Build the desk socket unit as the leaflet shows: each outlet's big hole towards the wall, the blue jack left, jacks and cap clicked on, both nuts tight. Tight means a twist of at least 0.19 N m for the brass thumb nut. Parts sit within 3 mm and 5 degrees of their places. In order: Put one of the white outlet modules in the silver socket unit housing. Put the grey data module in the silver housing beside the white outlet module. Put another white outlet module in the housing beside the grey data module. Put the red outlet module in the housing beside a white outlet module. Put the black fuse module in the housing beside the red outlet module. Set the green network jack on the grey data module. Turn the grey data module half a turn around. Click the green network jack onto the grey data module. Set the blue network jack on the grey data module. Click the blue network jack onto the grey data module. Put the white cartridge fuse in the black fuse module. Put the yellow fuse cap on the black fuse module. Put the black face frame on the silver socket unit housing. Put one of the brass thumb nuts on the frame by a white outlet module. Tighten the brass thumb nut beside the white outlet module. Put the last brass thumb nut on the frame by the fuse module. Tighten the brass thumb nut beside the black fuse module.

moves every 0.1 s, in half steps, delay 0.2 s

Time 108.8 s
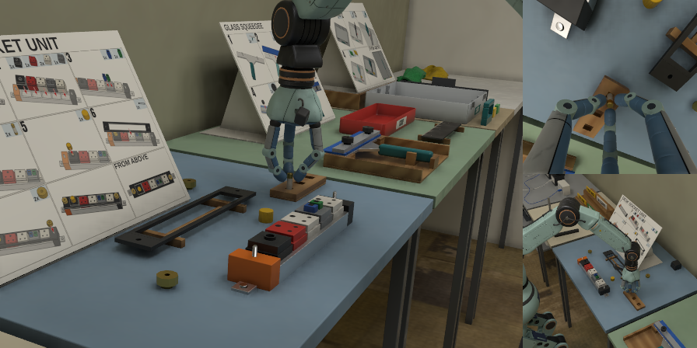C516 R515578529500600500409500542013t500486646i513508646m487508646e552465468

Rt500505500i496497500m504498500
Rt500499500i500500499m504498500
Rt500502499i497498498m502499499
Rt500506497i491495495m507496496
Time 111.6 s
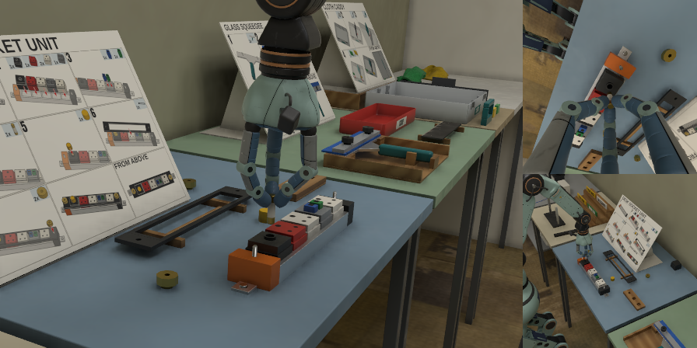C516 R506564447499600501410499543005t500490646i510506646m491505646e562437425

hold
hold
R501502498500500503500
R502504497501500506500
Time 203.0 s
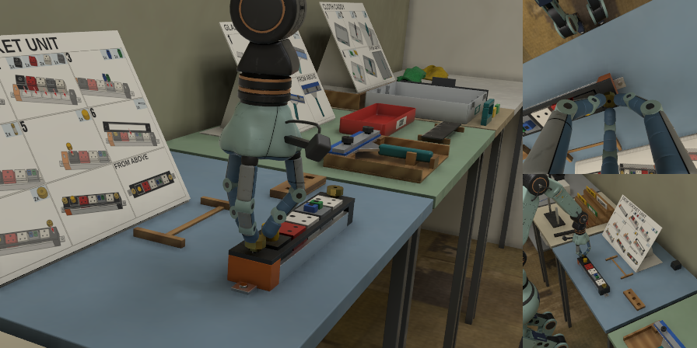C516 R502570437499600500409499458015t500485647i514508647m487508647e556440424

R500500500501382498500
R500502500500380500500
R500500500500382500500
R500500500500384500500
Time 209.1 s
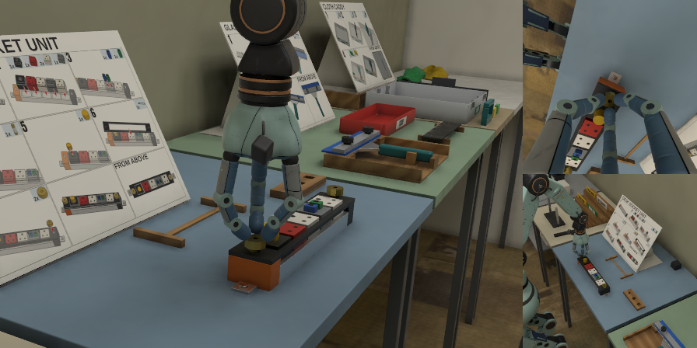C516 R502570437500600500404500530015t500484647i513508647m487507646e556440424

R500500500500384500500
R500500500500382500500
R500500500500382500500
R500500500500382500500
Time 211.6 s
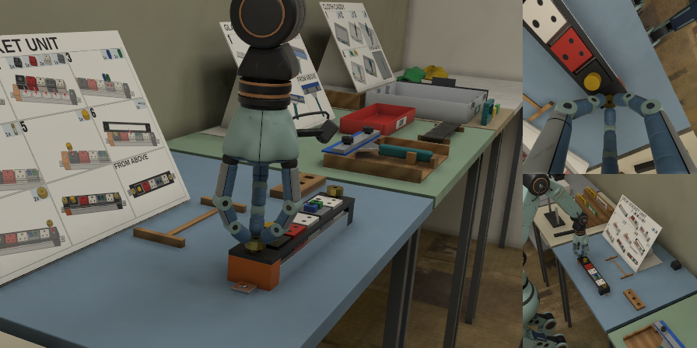C516 R502571437500600500475500403014t500484647i513506646m487508646e555440424

R500508500499618502500i501504502
R500508500500620500500
R500508500500620500500i502505503
R500508500500620500500
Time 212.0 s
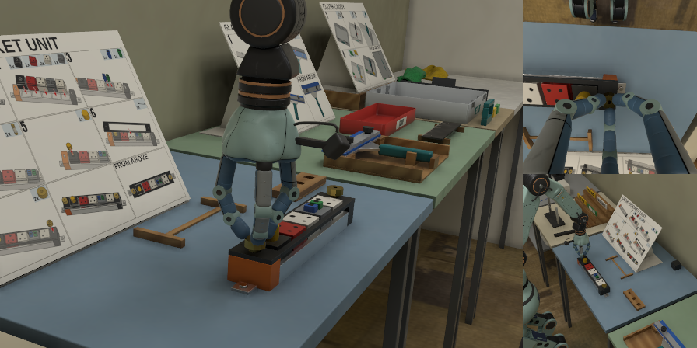C516 R502571437499600500414499449014t500485646i513506646m486508647e555440424

R500508500500620500500i503506503
R500508500500622500500
R500508500500618500500t500500501m501500500
R500508500498620499500i504506503
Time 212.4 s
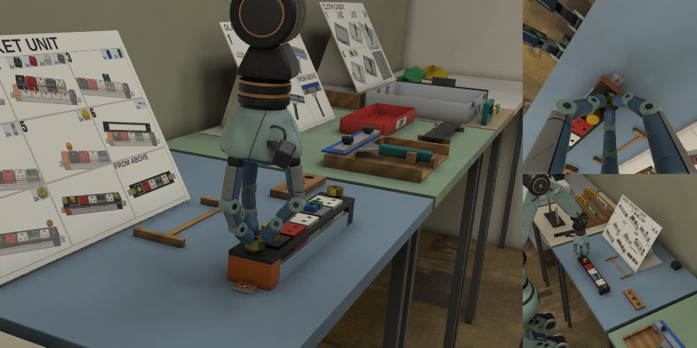C516 R502571437499600500407499536014t500485646i512506646m486508647e555440424

R502508501498620499500m502499500
R503508500500618500500t500499500i505506503
R501508498500620500500
R501508498498620499500i505506503
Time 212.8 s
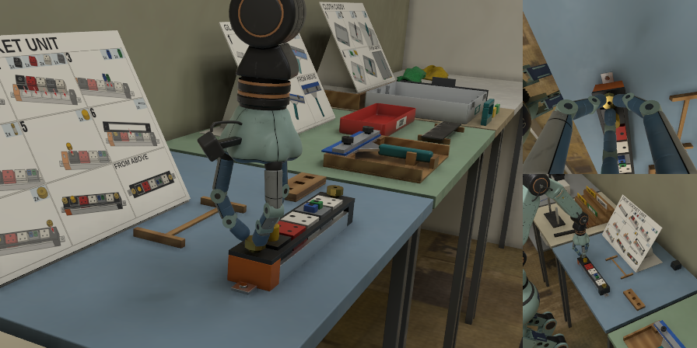C516 R502571437499600500469500595014t500485647i512507646m486509647e555440425

R500510500498622499500
R500510500500620500500m501497499
R501510498500620500500
R501510498498622499500i505505503
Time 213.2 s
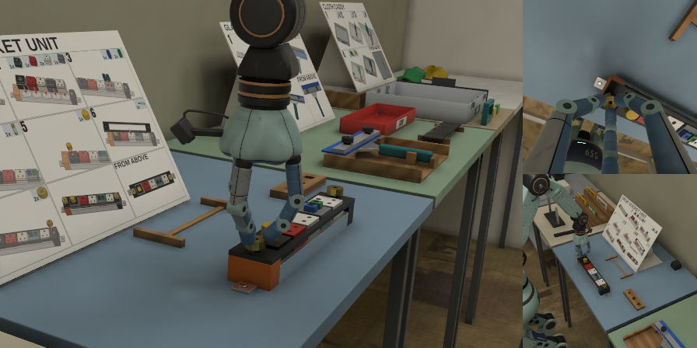C516 R502571437499600500556500583015t500484647i513508646m487509647e555440424

R501510498498612499500m501496499
R501510498498568499500
R501510498500524500500
R501510498500506500500
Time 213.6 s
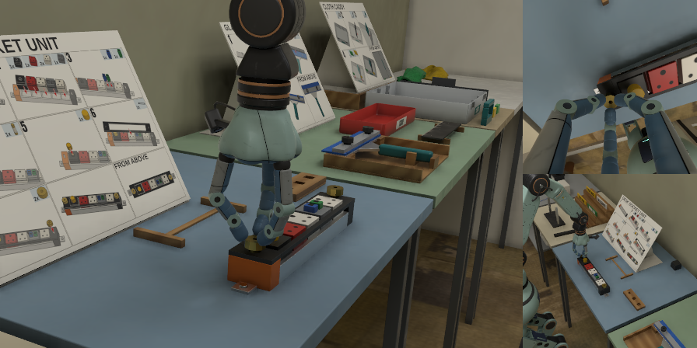C516 R502571437500600500599500510015t500484647i513508646m487508647e555440424

hold
R500508500i504504503m500499500
R500502500
R501496498498494499500
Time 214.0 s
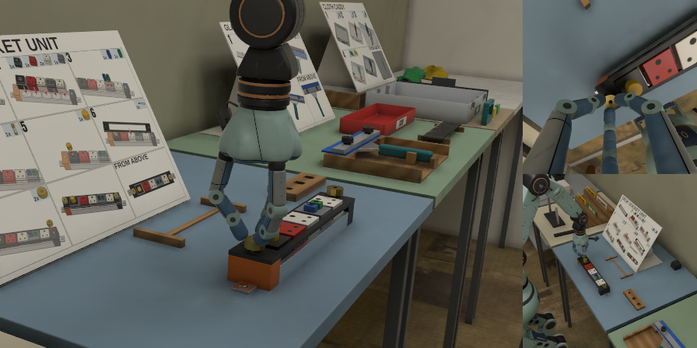C516 R502571437500600501600500500015t500484647i514508647m487507646e555440424

R503496500498456499500i503503502m500501500
R502498501500414500500i499499499
R500500500500394500500i497496498m499501500
R498500499500392500500i497496498
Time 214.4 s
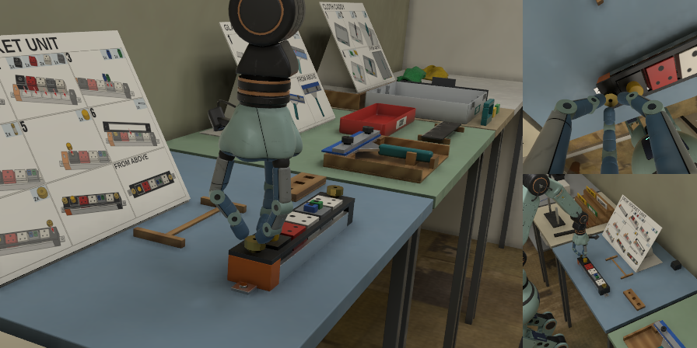C516 R502571437500600500594500534018t500484647i517512649m487507646e555440424

R500500500500390500500
R500500500500392500500
R500500500498392499500i499500499
R500500500498392499500
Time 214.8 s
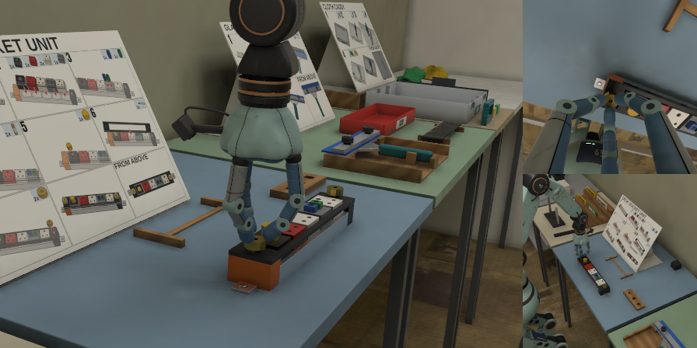C516 R502571437500600500539500592015t500484647i514508647m486507646e555440424

R500500500500392500500
R500500500500390500500
R500500500500392500500
R499500502500390500500
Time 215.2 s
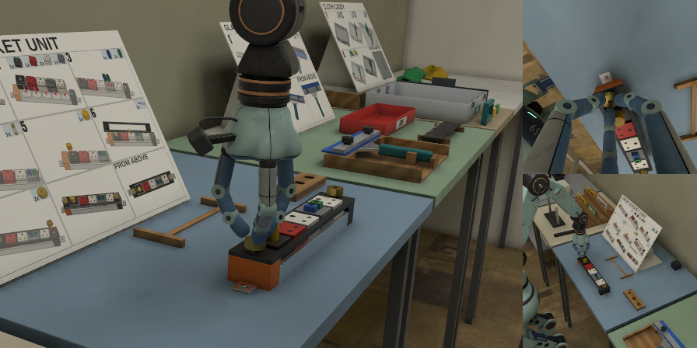C516 R502571437500600500458500591015t500484647i513508646m486507646e555440424

R500500500500392500500
R500500500500392500500
R500500500500390500500
R500500500501392498500
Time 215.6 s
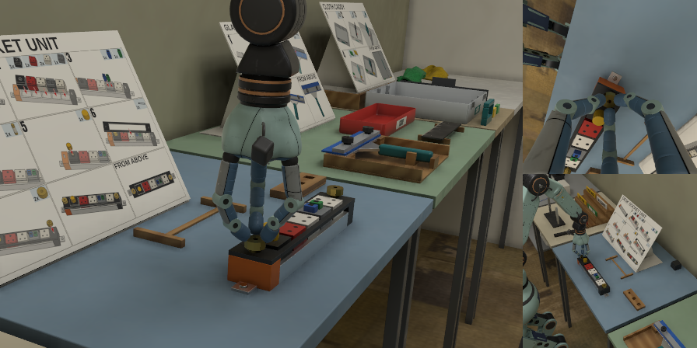C516 R502571437499600500408499539015t500484647i513508646m486507646e555440424

R500500500501390498500
R500500500500390500500
R500500500500392500500
R500500500500392500500
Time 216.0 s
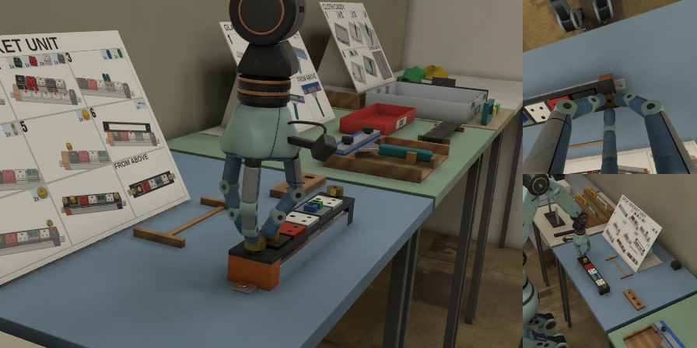C516 R502571437500600500409500458015t500484647i513508646m486507646e555440424

R500500500500392500500
R500500500501390498500
R500500500501392498500
R500500500500390500500
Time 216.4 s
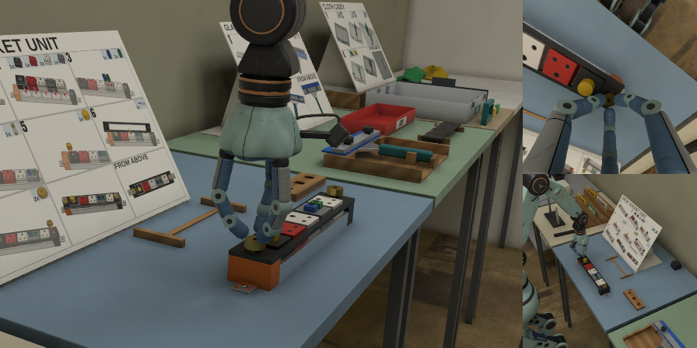C516 R502570437499600500470500405015t500484647i513508646m486507646e556440424

R500500500500392500500
R500500500500390500500
R500500500500390500500
R500502500500400500500
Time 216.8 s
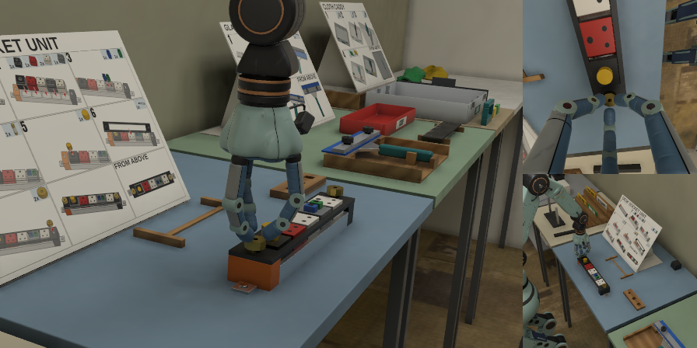C516 R502570437500600500551500414015t500484647i513508646m486507646e555440424

R500508500500438500500
R500512500500478500500
R500508500
hold
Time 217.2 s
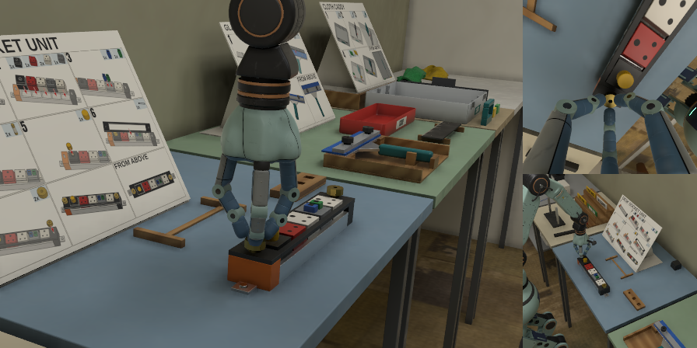C516 R502571437500600500590500457015t500484647i513508646m486507646e555440424

Ri501500501
Rm501501501
R500506500500510500500i501499502
R500506500500552500500
R500508500500596500500
R500508500499614502500
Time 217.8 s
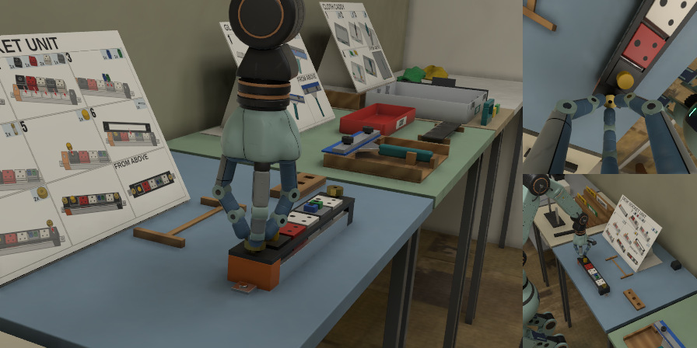C516 R502571437500600500589500455015t500484647i513508646m487507647e555440424

R498508499499618502500t500501500i501502502
R498508499500620500500
R500508500500620500500i501503502
R500508500500620500500
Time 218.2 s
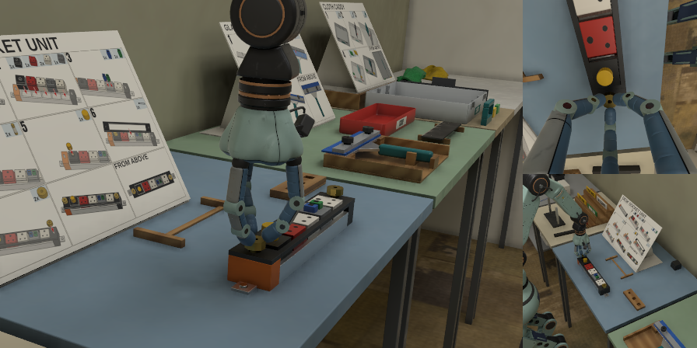C516 R502571437500600500520500402014t500484647i513506646m487508647e555440424

R500508500500620500500i501504502m500500499
R498508499500618500500
R500508500500622500500i501505502m500500499
R500508500500622500500
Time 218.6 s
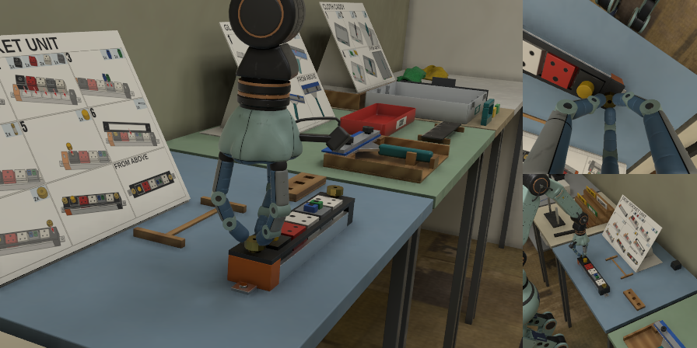C516 R502571437500600500446500416014t500485647i513506646m487508647e555440424

R500508500500622500500i502505502
R500508500500618500500m500499500
R500508500502620501500i503505502
R500508500502620501500i503506503
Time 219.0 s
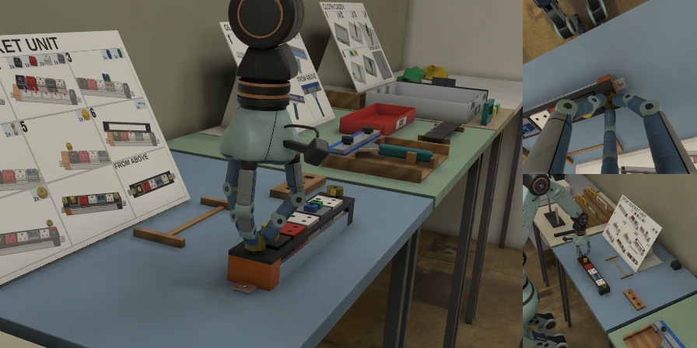C516 R502571437500600500400500503014t500485647i512506646m486508646e554441425

R500508500500618500500
R500508500500620500500i504506503m501499500
R500508500500622500500t500499500
R500508500500620500500i505506503
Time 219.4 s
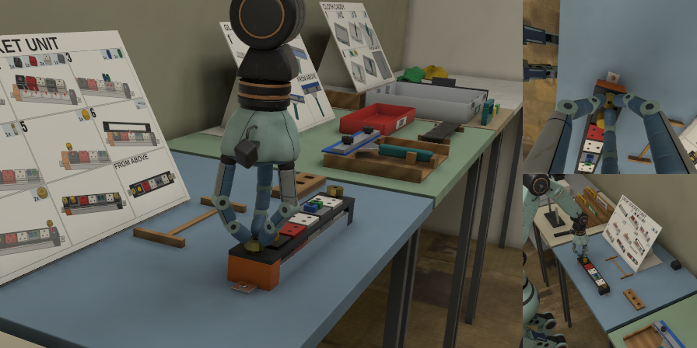C516 R502572437500600500439500579014t500485646i512507646m486508646e555440424

R500508500500620500500
R501508498500620500500
R501508498500618500500i506506503m501498500
R500508500500620500500m501497500
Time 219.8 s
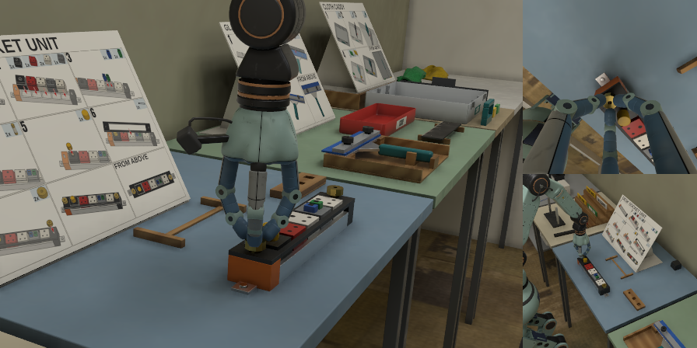C516 R502572437500600500514500599014t500485646i512507646m486509647e555440424

R500508500498620499500
R500508500497620500500m501497500
R500508500500612500500i505505503
R501508498500572500500
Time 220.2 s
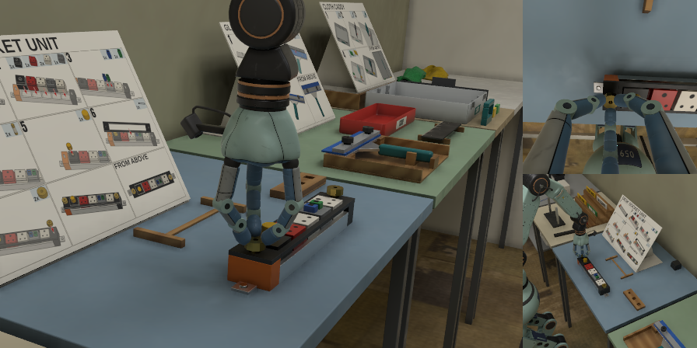C516 R502572437500600500586500551015t500484646i513508646m487509647e554441425

Rm500497500
R500508500500506500500i502502501
Ri501501501m498497501
Ri501501501
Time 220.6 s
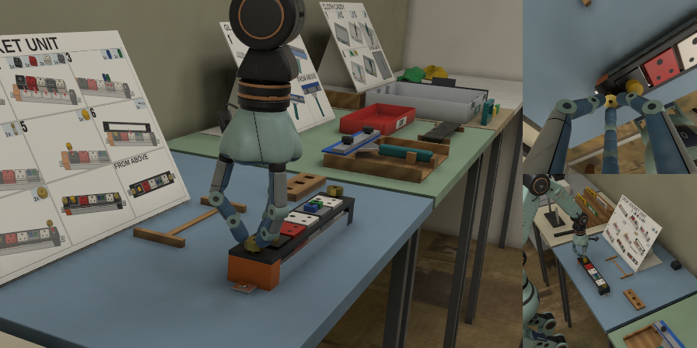C516 R502572437500600500600500501017t500484646i516510648m488508646e554441424

R499506502i500500501
R499500502t500501500i500499500m497497501
R500494500500494500500
R500494500500452500500i499499499m498498500
R500498500500406500500i498499498m500501499
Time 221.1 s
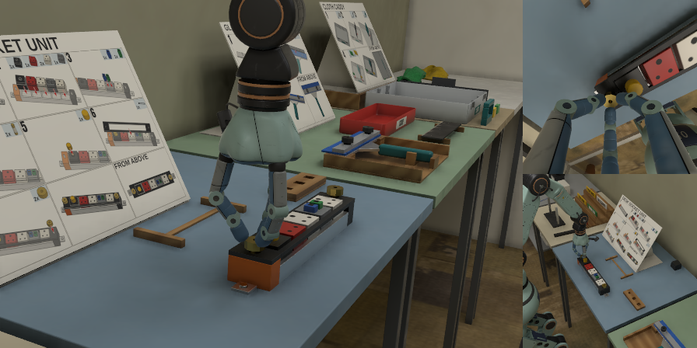C516 R502571437500600500600500501017t500485646i516510649m486506647e555440424

R500500500500388500500i498499498m501502499
R500500500500384500500t500499500i499499499
R500500500500384500500m500502500
R500500500500382500500
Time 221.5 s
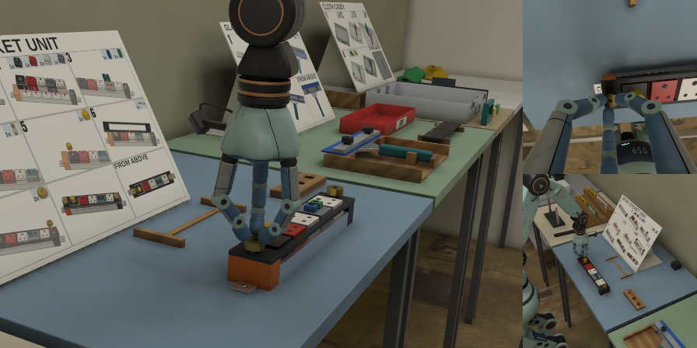C516 R502571437500600500583500556015t500485646i514508647m486506646e555440424

R500500500500382500500
R500500500500382500500
R500500500498382499500
R500500500498382499500
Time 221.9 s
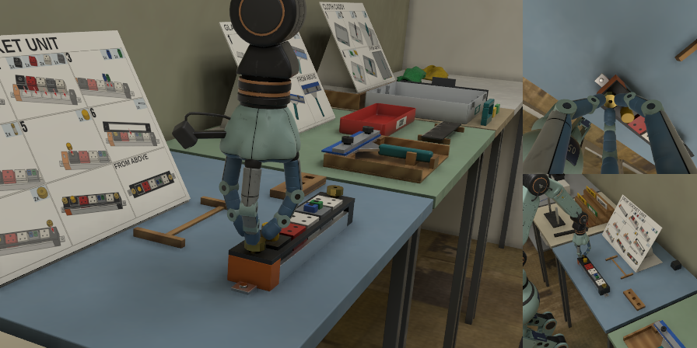C516 R502571437499600500508500600016t500484646i514508647m486508646e555440424

R500500500500384500500
R500500500500382500500
R500500500500384500500
R500500500500382500500
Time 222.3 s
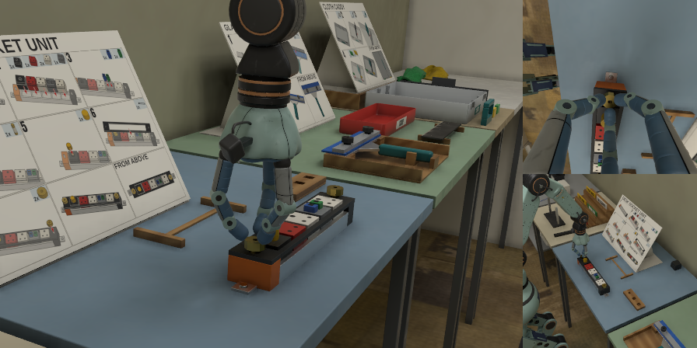C516 R502571437500600500420500560016t500484646i514508647m486508646e555440424

R500500500500382500500
R500500500500382500500
R500500500500384500500
R500500500501382498500
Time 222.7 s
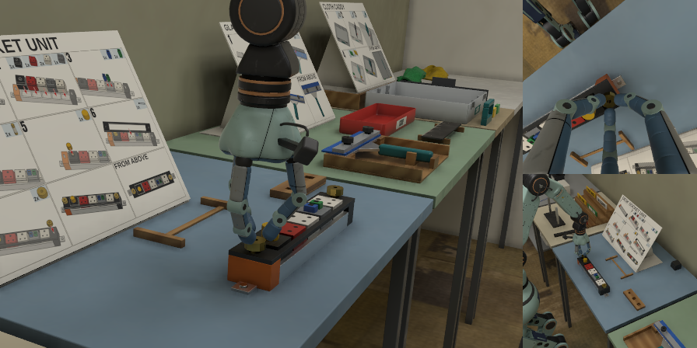C516 R502571437500600500401500486016t500484646i514508647m486508646e555440424

R500500500502384501500
R500500500500384500500
R500500500500382500500
R500500500500382500500
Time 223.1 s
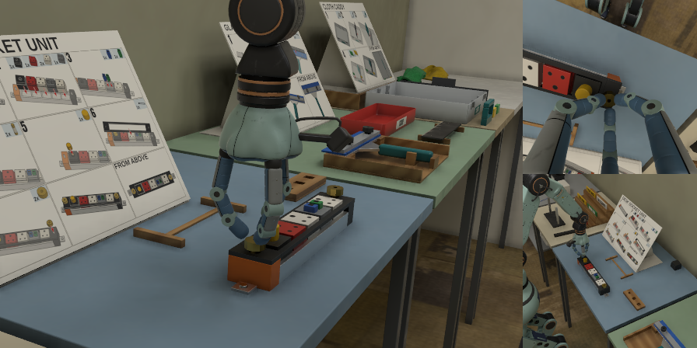C516 R502571437499600500459500409016t500484646i514508647m486508646e555440424

R500500500500382500500
R500500500500382500500
R500500500500382500500
R500502500500392500500
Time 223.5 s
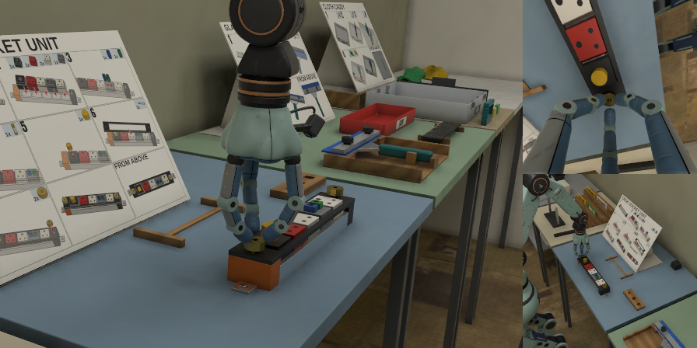C516 R502571437500600500536500407016t500484646i514508647m486508646e555440424

R500508500500432500500
R500512500
R500510500
R500508500500500500500
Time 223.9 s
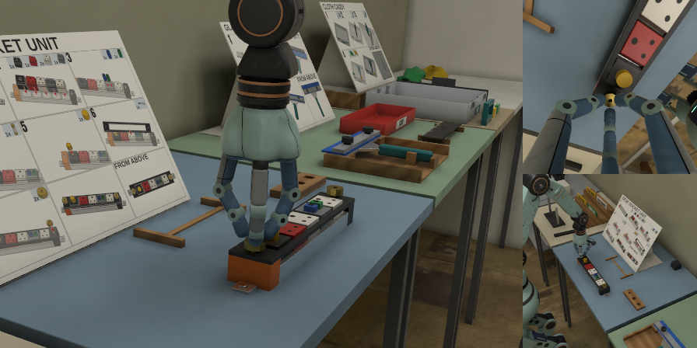C516 R502571437500600500589500455016t500484646i514508646m486508646e555440425

Rt500502499i498499500m503498499
Rt500506498i494496498m507496497
R498506499500508500500t500508496i491494495m511494494
R498506499500548500500
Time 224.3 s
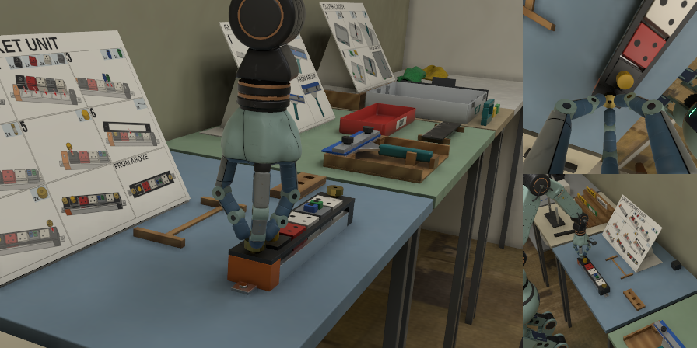C516 R502572437500600500590500456015t500484646i513508645m486508646e554441425

R498508499499588502500t500504498i492495496m508495496
R499506502499606502500i492496496m507496496
R499506502500612500500t500505498i491495496m508495496
R500506500500610500500
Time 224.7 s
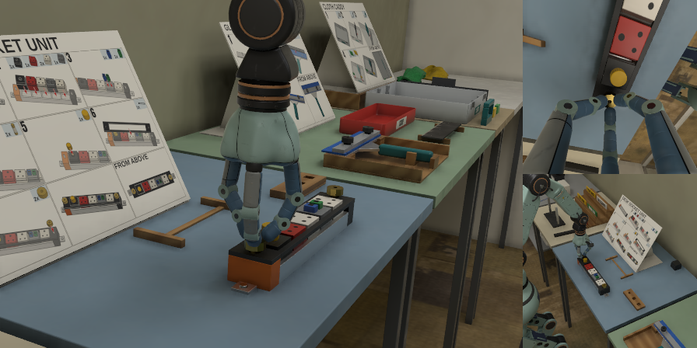C516 R502572437500600500571500430011t500487645i513507645m488507645e554441425

R500506500500610500500
R500506500500610500500
R500506500500612500500
R500506500500610500500t500504498i492496496m507496496
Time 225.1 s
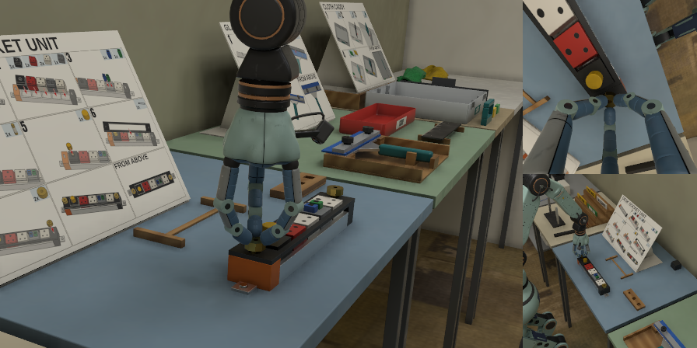C516 R502572437499600500486500401011t500487645i513507645m488507645e554441425

R500506500500610500500
R501506498498610499500i493496497
R501506498498610499500
R503506500500612500500
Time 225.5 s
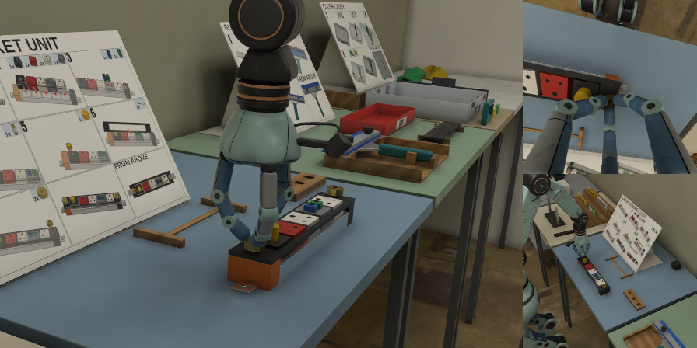C516 R502572437500600500424500436011t500487645i513507645m488506645e554441424

R501506498500610500500t500505498i492496496m508496496
R502506497500612500500
R502506497500612500500
R501506496499610502500
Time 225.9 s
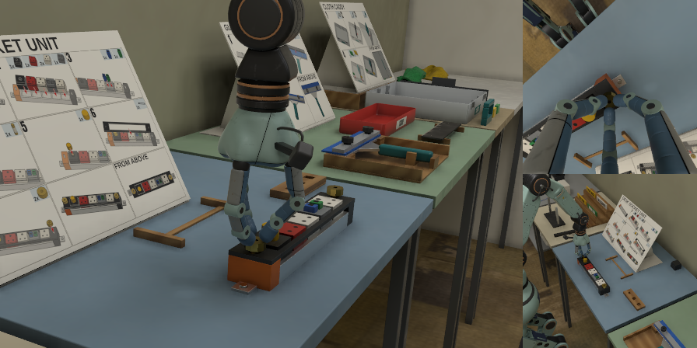C516 R502572437500600500402500522011t500487645i513507645m488507645e554441425

R500506497499610502500
R500506497500610500500
R501506498500612500500
R501506498500612500500
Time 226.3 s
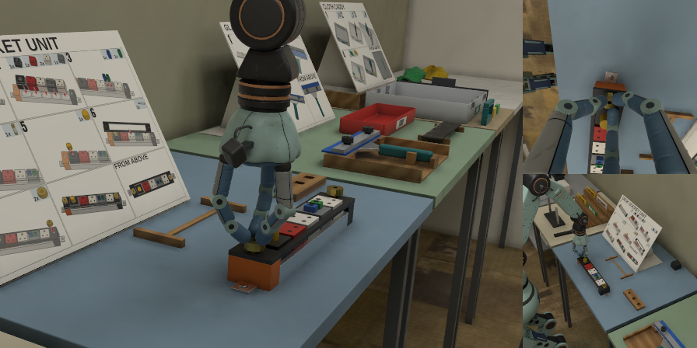C516 R502572437499600500441499581012t500488645i514503645m490512645e554441425

R501506498500612500500t500502499i492502498m503489497
R503506500500610500500
R503506500499606502500i492506499m501487498
R503504500500566500500m498487498
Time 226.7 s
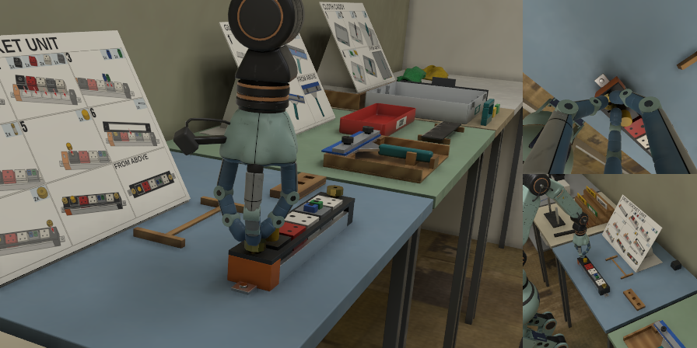C516 R501572437500600501530500595013t500489644i515497644m494517645e554441425

Rt500499501i495510500m496487499
R504504498498506499500t500498501i496511501m494488500
Rt500497502i497511502m493488501
Ri497511502
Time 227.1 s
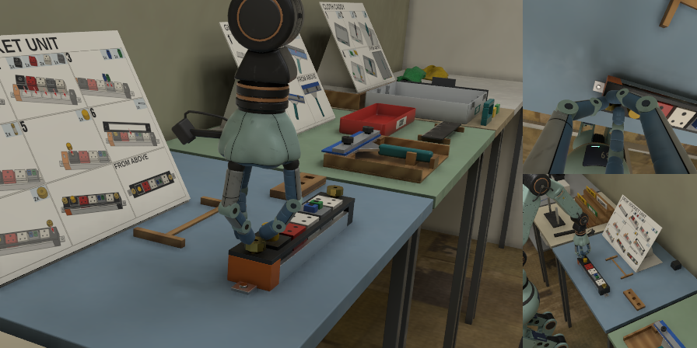C516 R501572437499600500563500578013t500490643i514495643m497518644e554441425

R504502498i498509502m495490501
R507492497t500495502i500510502m493491501
R507482497501496498500t500491503i504512503m489493502
R503486495500466500500t500490501i505509501m489498501
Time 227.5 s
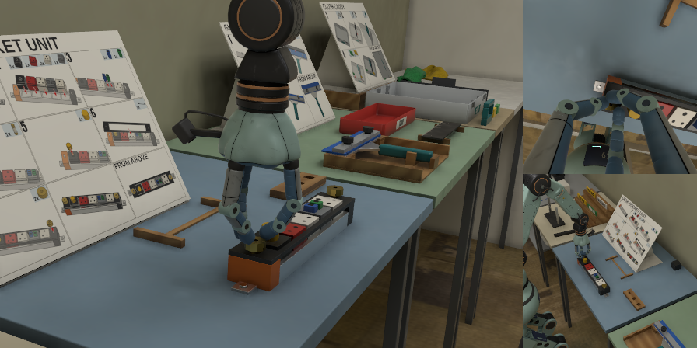C516 R501572437499600500563501577013t500490644i514495643m496518644e554441425

R501496498500432500500t500492501i505507501m491501501
R499500502500418500500
R499500502500420500500
R500500500500450500500i500501500
